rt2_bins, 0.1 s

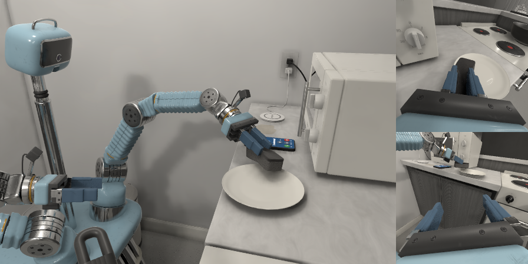R 316 -257 929, 89 44 -12, 45 -84 30, 94. L 702 -39 985, 74 -58 -35, -62 -79 0, 25. Camera 720 -776 1335, -24 89 -39, 97 26 0

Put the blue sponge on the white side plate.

0 128 128 128 128 128 128 0 129 111 125 128 127 122 196
